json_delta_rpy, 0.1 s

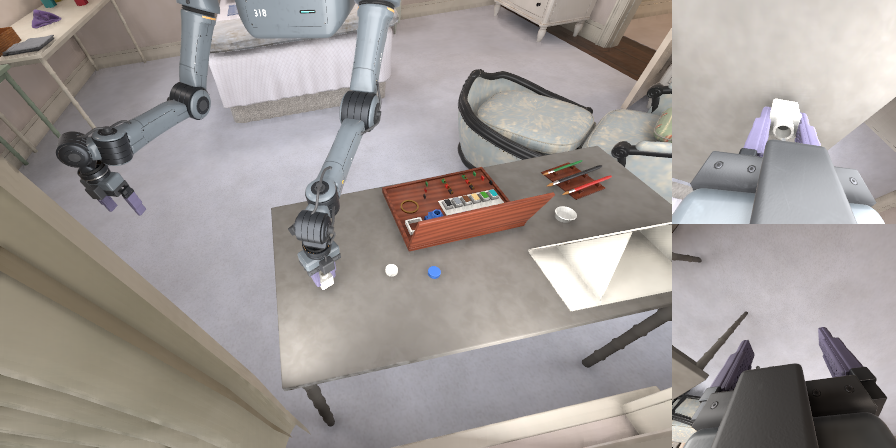R 520 -439 167, 0 0 -100, 0 -100 0, 94. L 574 175 51, 0 0 -100, 73 -68 0, 37. Base. Camera 992 375 789, -62 -22 -75, -23 97 -9

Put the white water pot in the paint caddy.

{"left": {"position": {"x": -13.8, "y": 12.9, "z": 6.5}, "rotation": {"roll": 0.0, "pitch": -0.1, "yaw": -1.1}, "grip": 0.29}}
